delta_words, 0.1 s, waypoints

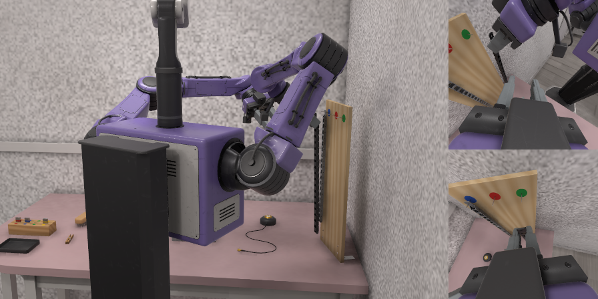R 275 238 1469, 73 66 18, 24 0 -97, 14. L 155 252 1536, 43 49 -76, -90 18 -40, 35. Base. Camera 698, 0 22 98, 100 0 0

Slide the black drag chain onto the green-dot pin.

R right 50 down 5 away 8 tipnear 1 cw 5 tipleft 3 close 14 L left 1 up 1 tipaway 0 B500500500
